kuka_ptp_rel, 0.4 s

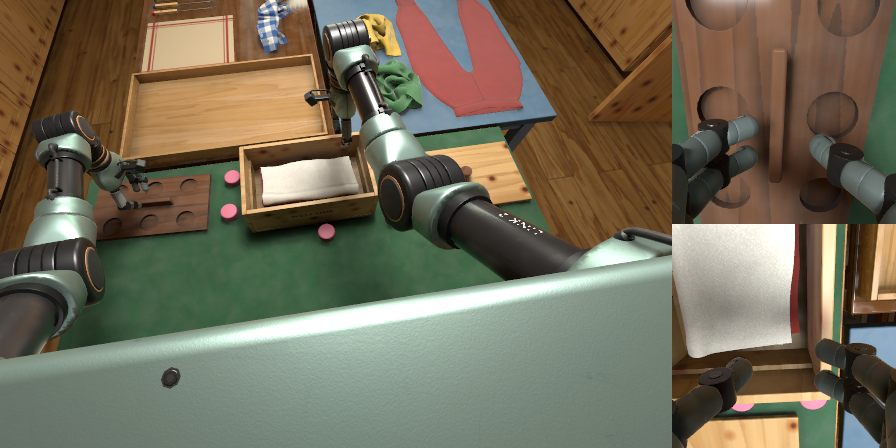R joints 46 -14 50 -10 -97 8, 627 -104 161, 1 0 -100, 100 1 1, 41, tips 0 -30 145, 12 29 147, -12 28 146. L joints 37 20 48 16 -86 -16, 579 429 75, 1 0 -100, -100 5 0, 34, tips 0 26 145, 12 -25 147, -12 -25 147. Torso joints 807. Base. Camera 109 -8 770, 41 -6 -91, -15 -99 0

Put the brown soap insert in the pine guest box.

R: PTP_REL {A1 -0.98, A2 -0.20, A3 2.01, A4 -0.36, A5 -0.88, A6 -0.22}
R: GRIP(41.0)
L: PTP_REL {A1 -0.96, A2 0.25, A3 1.84, A4 0.42, A5 -0.73, A6 0.31}
L: GRIP(34.1)
SET_base({forward -0.1, left 0.2, turn_left -0.02})
